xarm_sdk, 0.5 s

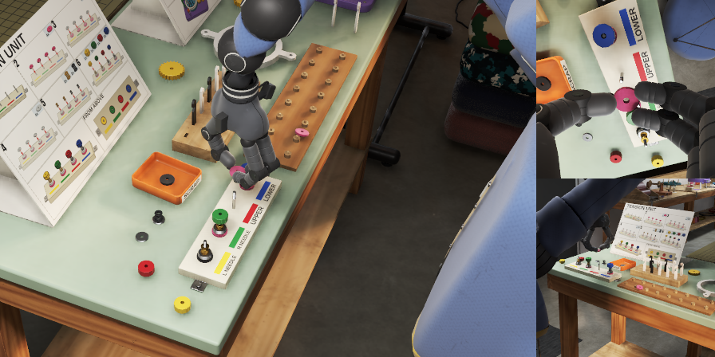R 561 112 977, -1 0 -100, -99 16 0, 16, tips 0 -21 158, 15 18 160, -15 18 160. Base. Camera -86 1071 2071, 37 -62 -69, -82 -56 6
arm.set_servo_cartesian([561.4, 111.6, 977.3, 179.7, -0.2, -99.3])
arm.set_gripper_position(89)
arm.move_thumb(0.0, -20.7, 158.1)
arm.move_index(15.2, 17.9, 160.2)
arm.move_middle(-15.2, 17.5, 160.1)
base.move(0.0, 0.0, 0.0)

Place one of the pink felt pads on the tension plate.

arm.set_servo_cartesian([567.6, 109.9, 932.1, 178.6, -3.0, -99.2])
arm.set_gripper_position(5)
arm.move_thumb(0.0, -17.2, 155.9)
arm.move_index(15.2, 15.6, 159.1)
arm.move_middle(-15.2, 15.2, 159.1)
